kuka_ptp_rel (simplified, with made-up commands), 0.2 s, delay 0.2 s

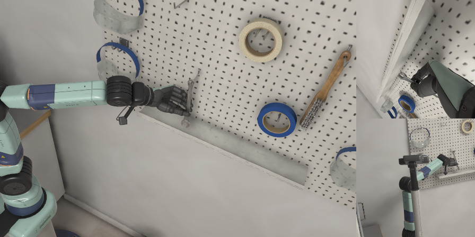R joints 47 3 -16 75 28 38 -128, 327 -521 1347, 13 -97 -20, 92 19 -33, 0, tips 16 39 123, 21 52 126, 4 52 124, -12 49 120, -27 50 109. Camera -394 -735 2064, 67 22 -71, 43 -89 13

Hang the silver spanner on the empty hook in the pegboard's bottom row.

PTP_REL {A1 0.63, A2 0.36, A3 0.19, A4 0.06, A5 5.00, A6 1.20, A7 -1.10}
